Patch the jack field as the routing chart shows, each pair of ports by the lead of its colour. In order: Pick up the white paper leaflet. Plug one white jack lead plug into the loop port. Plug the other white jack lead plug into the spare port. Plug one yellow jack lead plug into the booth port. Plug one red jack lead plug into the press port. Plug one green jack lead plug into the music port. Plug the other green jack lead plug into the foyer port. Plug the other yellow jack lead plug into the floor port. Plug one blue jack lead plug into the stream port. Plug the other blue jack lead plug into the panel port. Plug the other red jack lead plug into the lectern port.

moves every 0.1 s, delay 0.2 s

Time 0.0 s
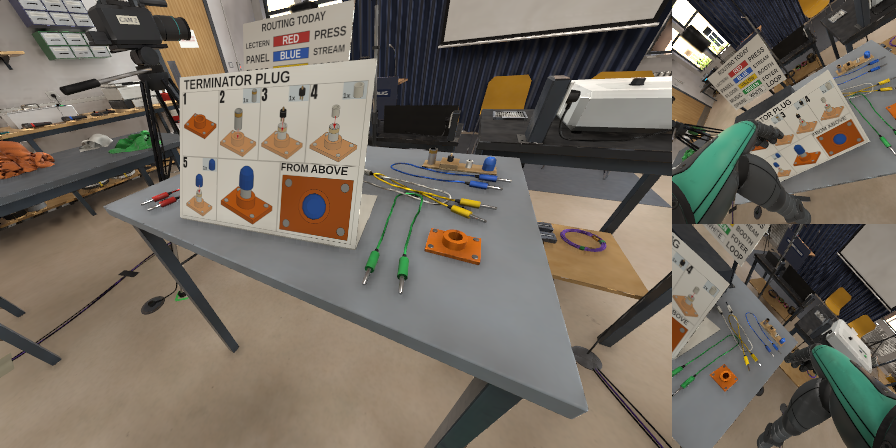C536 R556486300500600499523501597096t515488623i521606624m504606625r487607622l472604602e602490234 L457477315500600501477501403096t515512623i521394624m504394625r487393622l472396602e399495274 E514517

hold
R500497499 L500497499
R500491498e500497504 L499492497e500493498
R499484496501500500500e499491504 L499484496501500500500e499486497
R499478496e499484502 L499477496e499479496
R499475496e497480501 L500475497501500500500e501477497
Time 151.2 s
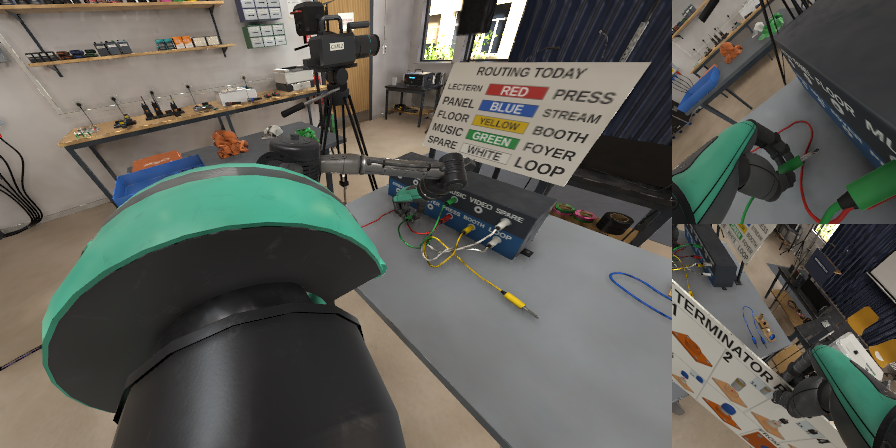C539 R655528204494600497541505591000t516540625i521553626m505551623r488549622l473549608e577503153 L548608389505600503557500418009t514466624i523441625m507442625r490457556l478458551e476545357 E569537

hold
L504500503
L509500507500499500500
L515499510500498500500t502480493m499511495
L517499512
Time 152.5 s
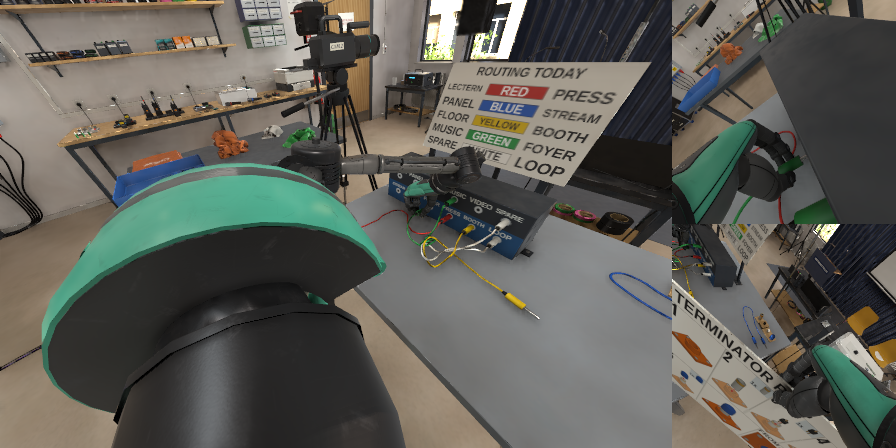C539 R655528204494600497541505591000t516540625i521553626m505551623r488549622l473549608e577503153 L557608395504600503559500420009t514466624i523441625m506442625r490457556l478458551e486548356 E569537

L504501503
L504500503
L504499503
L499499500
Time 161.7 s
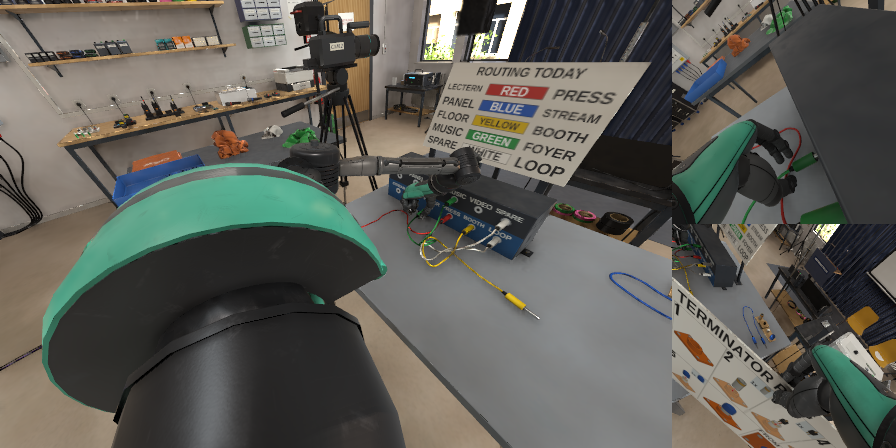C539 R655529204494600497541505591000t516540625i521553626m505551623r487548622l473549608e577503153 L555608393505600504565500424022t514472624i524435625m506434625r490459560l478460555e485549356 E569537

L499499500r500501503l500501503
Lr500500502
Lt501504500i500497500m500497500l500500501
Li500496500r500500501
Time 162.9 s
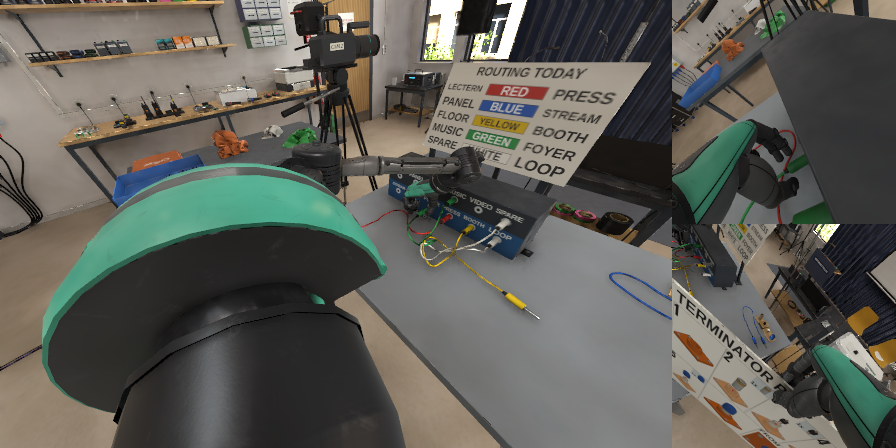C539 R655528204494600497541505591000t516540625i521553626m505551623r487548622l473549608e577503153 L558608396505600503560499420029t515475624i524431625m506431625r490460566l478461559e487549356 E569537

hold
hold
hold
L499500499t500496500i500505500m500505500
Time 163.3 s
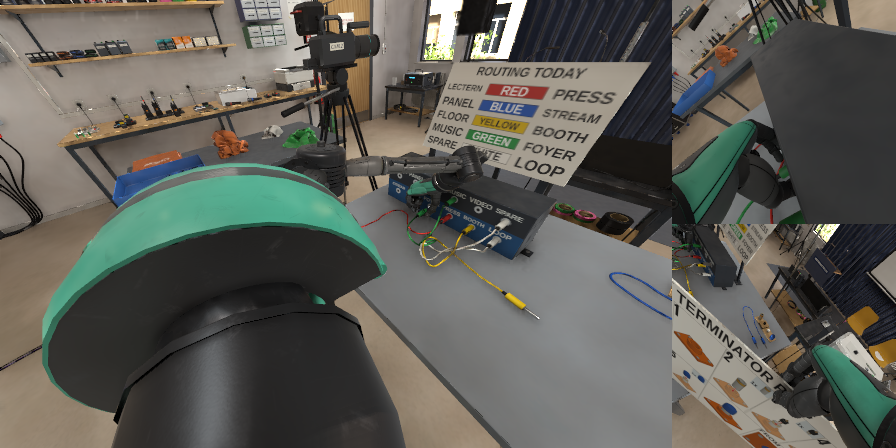C539 R655528204494600497541505591000t516540625i521553626m505551623r487548622l473549608e577503153 L560608397505600503557499418029t515475624i524431625m506431625r490460566l478461559e489549356 E569537

hold
Li500505500m500505500
Lt500497500i500505500m500505500
Lt500497500i500505500m500505500
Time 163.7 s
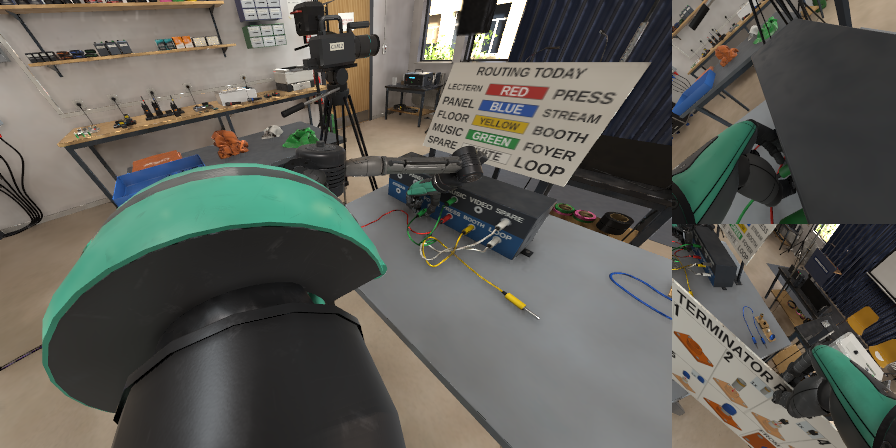C539 R655528204494600497541505591000t516540625i521553626m505551623r487548622l473549608e577503153 L560608397505600503557499418021t515472624i524435625m506436625r490460566l478461559e488549356 E569537

Li500505500m500505500
Lt499497500i500505500m500505500
L500499500t499497501i500506500m500505500
L501499500t500497501i500501500m500506500
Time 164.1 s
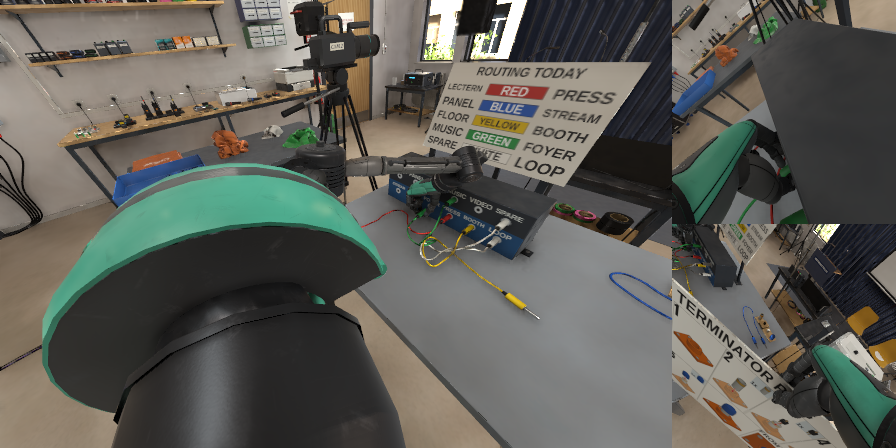C539 R655528204494600497541505591000t516540625i521553626m505551623r487548622l473549608e577503153 L559608397505600503557499418012t515469624i524441626m506442626r490460566l478461559e488549356 E569537

L501499500t500495500m500500499
L501499500t501495498i499505498m500502498
Lt501493497i499507498m500504497r500500498l501500499
Li498508498m500506498r500500497l501500498
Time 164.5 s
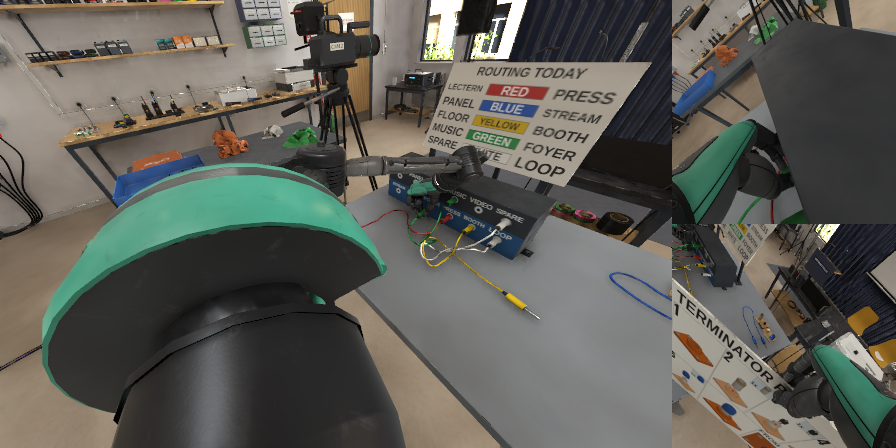C539 R655528204494600497541505591000t516540625i521553626m505551623r487548622l473549608e577503153 L560608397505600503557499418008t515466625i524442626m506444625r490460566l478461559e489549356 E569537

Lm500504499r500500497l501500497
Li499506498
Lr500499498l500499499
Ll500499499
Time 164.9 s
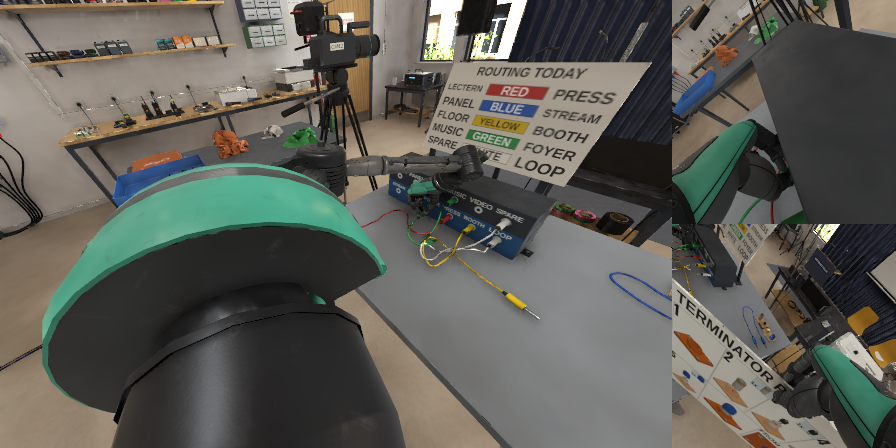C539 R655528204494600497541505591000t516540625i521553626m505551623r487548622l473549608e577503153 L560608397505600503557499418003t515464623i523445625m506446625r490460563l479461557e489549356 E569537

hold
hold
hold
Lt500498499i499502499m500502499
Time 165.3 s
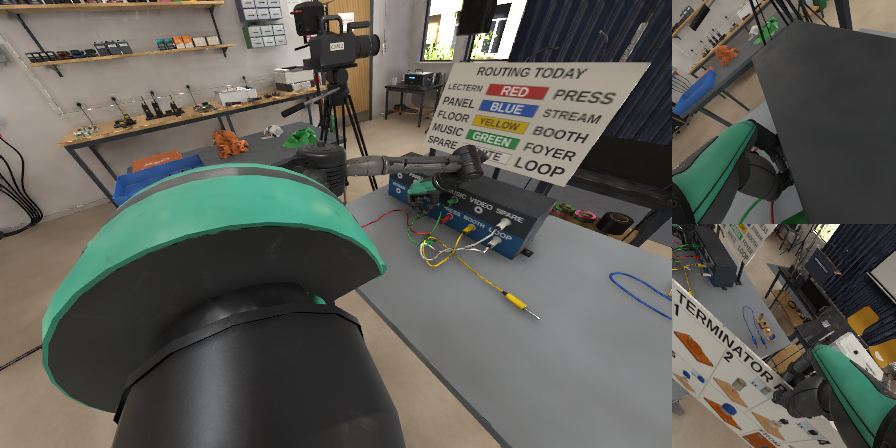C539 R655528204494600497541505591000t516540625i521553626m505551623r487548622l473549608e577503153 L560608397505600503557499418003t515463623i524445625m506446625r490459562l479460556e489549356 E569537

Lt500499500i500501500m500501500
Lt500501500i500499500m500499500
Lt500502500i500499500m500498500
L500500500t500503500i500498500m500497500
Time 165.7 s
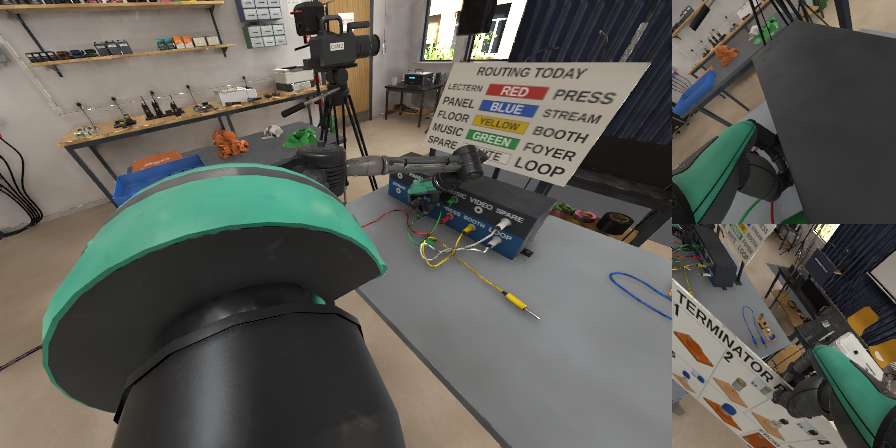C539 R655528204494600497541505591000t516540625i521553626m505551623r487548622l473549608e577503153 L560608397505600503557499418004t515464623i524444626m506446625r490459562l479460556e489549356 E569537

L500500500t500503500i500498500m500497500
Lt500508501i500490500m500490500r500500501l500500501
Lt500509501i501487499m500489500r500500502l500500502
Lt500506501i500489499r500501503
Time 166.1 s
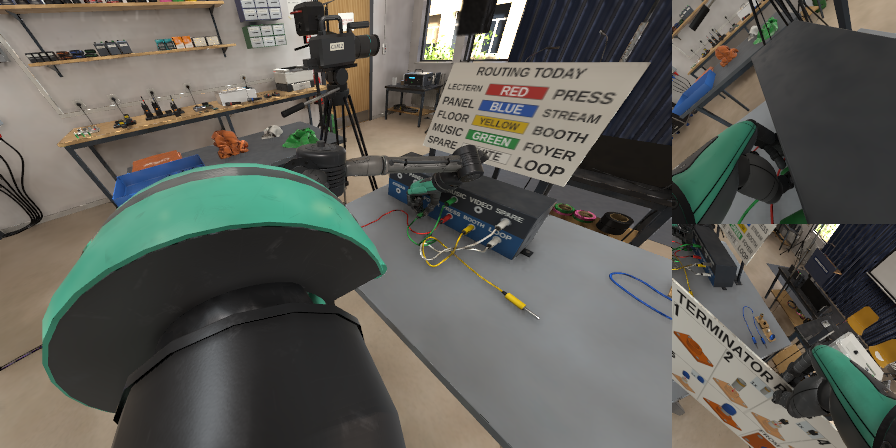C539 R655528204494600497541505591000t516540625i521553626m505551623r487548622l473549608e577503153 L560608397505600503557499418013t515468623i524440626m506441625r490459562l479460556e489549356 E569537

Li499496500r500501503l500500502
Li499501500
hold
Li500501500l500501501
hold
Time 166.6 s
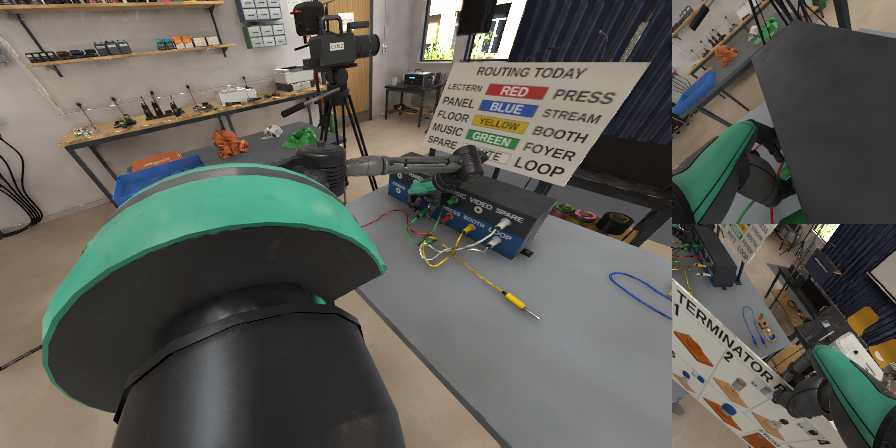C539 R655528204494600497541505591000t516540625i521553626m505551623r487548622l473549608e577503153 L560608397505600503557499418028t515474624i524431625m506432625r490460566l478460559e489549356 E569537

L500499500
Ll501500500
L499499500501500499500
L498501499502500497500
L498503499504500495500
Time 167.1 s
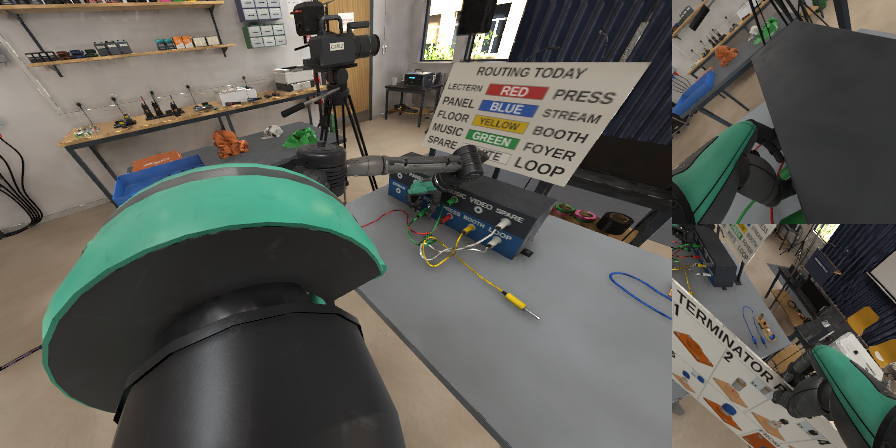C539 R655528204494600497541505591000t516540625i521553626m505551623r487548622l473549608e577503153 L560608397506600503557499418028t515474624i524431625m506432625r490460566l479461559e488549356 E569537

L498504498505500493500
L497504498506500492500
L497504499506500492500
L498504499505500493500
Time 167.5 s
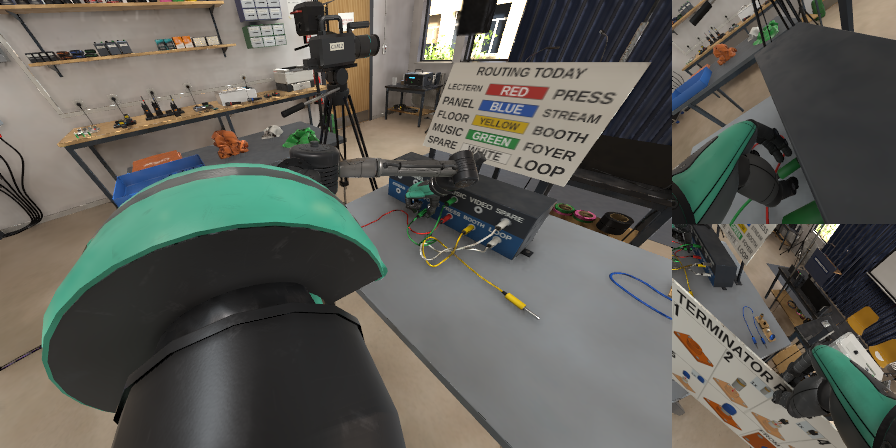C539 R655528204494600497541505591000t516540625i521553626m505551623r487548622l473549608e577503153 L560609397514598510557500418028t515474624i524431625m506432625r490460566l479461559e484549356 E569537

L499503498503500495500
L498502499502500497500
hold
hold
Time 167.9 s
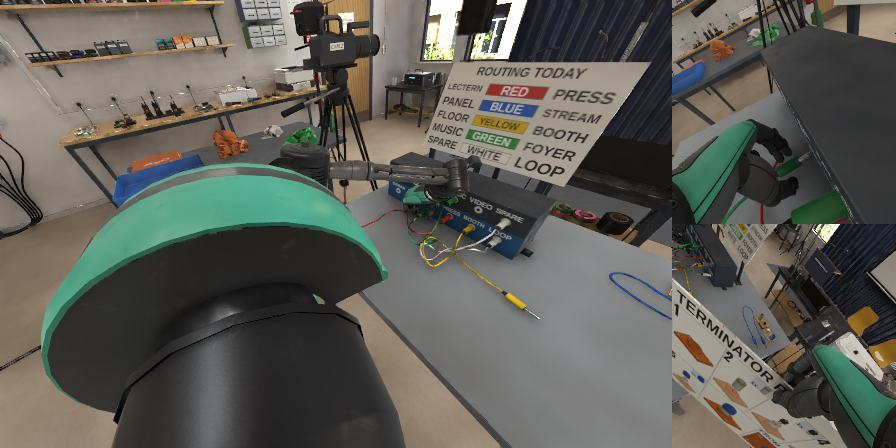C539 R655528204494600497541505591000t516540625i521553626m505551623r487548622l473549608e577503153 L559611396522596515557500418028t515474624i524431625m506432625r490460566l479461559e480549357 E569537

hold
L500498500498500502500t500496500i500503500m500504500
L500496500496500505500t500495500i500504500m500505500
L500496500496500505500t500495500i500504500m500505500
L500497500497500504500t500496500i500504500m500505500
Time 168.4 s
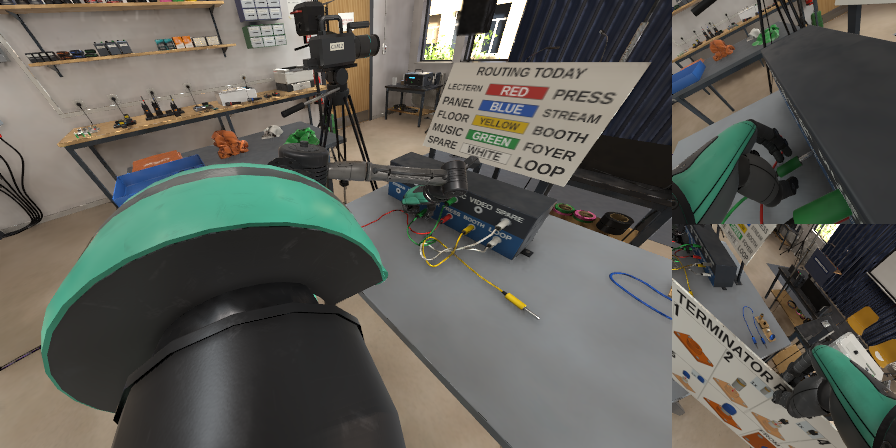C539 R655528204494600497541505591000t516540625i521553626m505551623r487548622l473549608e577503153 L559610396520597514557500418024t515472624i524433625m506434625r490460566l479461559e481549357 E569537

Lt500496500i500504500m500505500
L500499500499500501500t500496500i500504500m500505500
Lt500496500i500504500m500501500
Lt500501499i500504500
